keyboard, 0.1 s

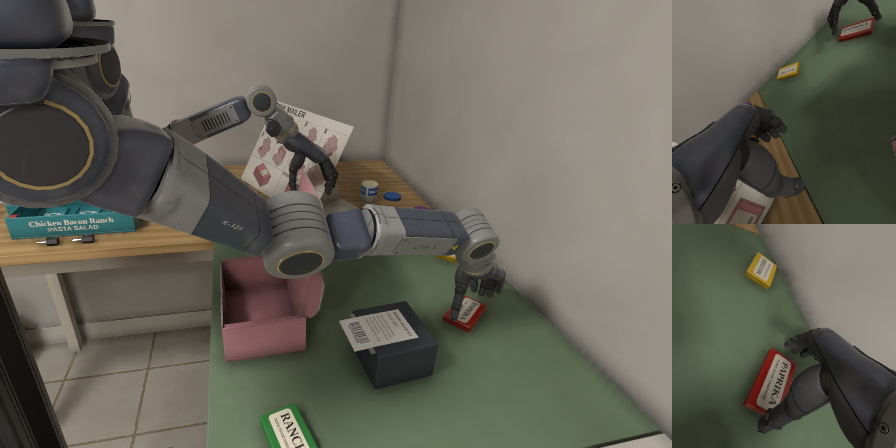R 292 519 691, 0 100 0, 62 0 79, 96, tips 15 -12 123, 21 106 124, 4 106 125, -13 107 121, -28 104 102. L -43 391 952, 0 100 0, -99 0 -11, 68, tips 14 -5 125, 21 -89 125, 4 -88 125, -12 -89 122, -27 -89 109. Base. Camera 554, 2 45 89, 100 -4 0

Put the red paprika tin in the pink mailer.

R> f6 L> x1
